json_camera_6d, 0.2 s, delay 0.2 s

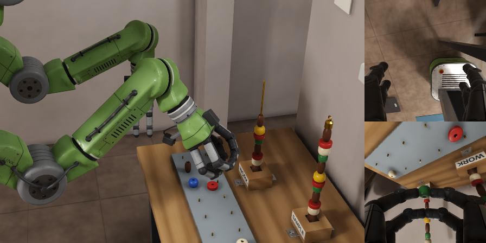R 102 100 1168, 62 75 23, 33 -51 79, 12, tips 18 -15 130, 18 14 131, -18 6 128, -18 -6 128. L -110 -10 1562, 0 84 54, 3 54 -84, 126, tips 18 74 147, 18 -74 147, -18 -74 147, -18 74 147. Base. Camera 843, 0 -84 -54
{"right": {"position": [0.102, 0.100, 1.168], "rotation": [-0.715, 0.415, 0.562, 0.328, -0.511, 0.795], "gripper": 0.012, "thumb": [0.018, -0.015, 0.130], "index": [0.018, 0.014, 0.131], "middle": [-0.018, 0.006, 0.128], "ring": [-0.018, -0.006, 0.128]}, "left": {"position": [-0.110, -0.010, 1.562], "rotation": [1.000, -0.015, 0.026, 0.030, 0.545, -0.838], "gripper": 0.126, "thumb": [0.018, 0.074, 0.147], "index": [0.018, -0.074, 0.147], "middle": [-0.018, -0.074, 0.147], "ring": [-0.018, 0.074, 0.147]}, "base": [0.000, 0.000, 0.000]}

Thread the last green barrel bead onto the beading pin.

{"right": {"position": [0.122, 0.003, 1.170], "rotation": [-0.723, 0.427, 0.543, 0.300, -0.514, 0.804], "gripper": 0.000, "thumb": [0.018, -0.006, 0.125], "index": [0.018, -0.001, 0.122], "middle": [-0.018, -0.002, 0.123], "ring": [-0.018, 0.002, 0.123]}, "left": {"position": [-0.110, -0.010, 1.562], "rotation": [1.000, -0.016, 0.025, 0.030, 0.545, -0.838], "gripper": 0.126, "thumb": [0.018, 0.074, 0.147], "index": [0.018, -0.074, 0.147], "middle": [-0.018, -0.074, 0.147], "ring": [-0.018, 0.074, 0.147]}, "base": [0.000, 0.000, 0.000]}
